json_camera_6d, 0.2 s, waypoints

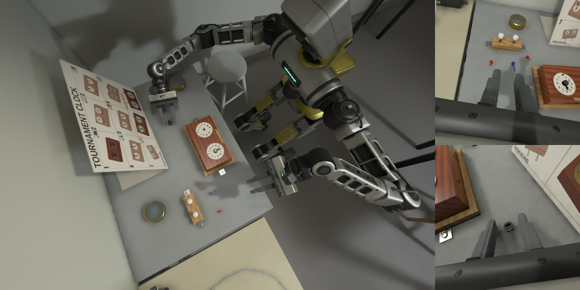R -209 -104 838, 17 94 29, -97 20 -9, 34. L 113 131 617, -79 41 45, -28 -90 32, 22. Base. Camera 1578, 2 -34 -94
{"right": {"position": [-0.209, -0.104, 0.838], "rotation": [0.146, 0.270, -0.952, -0.975, 0.204, -0.092], "gripper": 0.034}, "left": {"position": [0.113, 0.131, 0.617], "rotation": [-0.540, -0.123, -0.832, -0.283, -0.905, 0.318], "gripper": 0.022}, "base": [0.000, 0.000, 0.000]}

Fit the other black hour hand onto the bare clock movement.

{"right": {"position": [-0.208, -0.101, 0.839], "rotation": [0.147, 0.270, -0.952, -0.974, 0.205, -0.093], "gripper": 0.034}, "left": {"position": [0.113, 0.131, 0.617], "rotation": [-0.540, -0.123, -0.833, -0.283, -0.905, 0.318], "gripper": 0.022}, "base": [0.000, 0.000, 0.000]}
